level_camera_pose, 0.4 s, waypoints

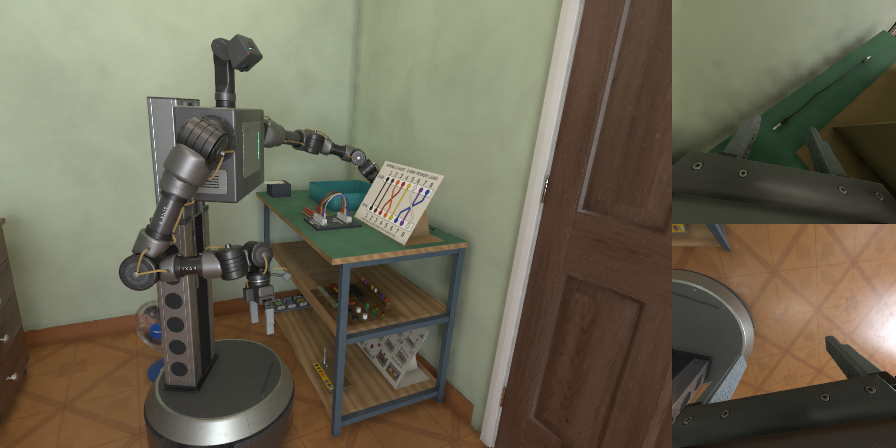R -189 611 1001, 10 98 -20, 52 -22 -82, 110. L 307 421 1858, 67 71 -21, -41 12 -91, 63. Base. Camera 1265, 1 28 96, 100 -5 0
R453653500510598480552478418110 L577605715567571479459512409063 B500500500

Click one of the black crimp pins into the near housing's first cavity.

L578610713567571479459512409063
